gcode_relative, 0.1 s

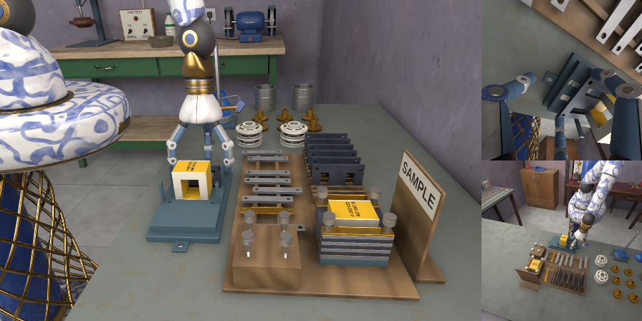R 398 18 33, -1 -16 -99, 0 -99 16, 99, tips 0 -54 147, 54 27 147, -54 26 147. Base. Camera 541 -579 355, -9 88 -47, 100 8 -3

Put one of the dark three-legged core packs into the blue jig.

G91 G1 X0.1 Y-1.8 Z-0.3 A-0.2 B-0.2 C0.0 S84.4
